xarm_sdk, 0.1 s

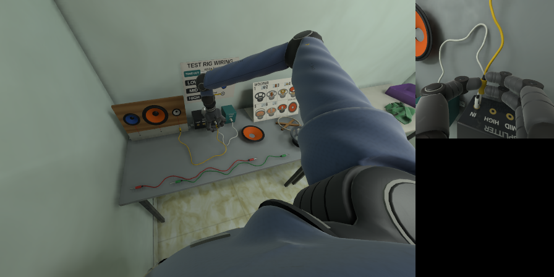R 763 -401 69, -3 -25 -97, 11 96 -25, 4, tips 0 -17 159, 15 10 160, -15 10 161. Base. Head -25 48. Camera 130 -40 764, 61 -28 -74, -42 -91 0
arm.set_servo_cartesian([763.1, -400.9, 68.8, -165.7, -0.1, 173.5])
arm.set_gripper_position(25)
arm.move_thumb(0.0, -17.1, 159.0)
arm.move_index(15.2, 9.6, 160.0)
arm.move_middle(-15.2, 10.2, 160.9)
base.move(0.0, 0.0, 0.0)
head.move(-24.7, 47.6)

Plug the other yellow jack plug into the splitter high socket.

arm.set_servo_cartesian([778.3, -379.5, 51.1, -162.9, 0.4, 176.5])
arm.set_gripper_position(0)
arm.move_thumb(0.0, -12.3, 157.1)
arm.move_index(15.2, 6.7, 159.0)
arm.move_middle(-15.2, 4.7, 158.4)
head.move(-24.6, 47.6)
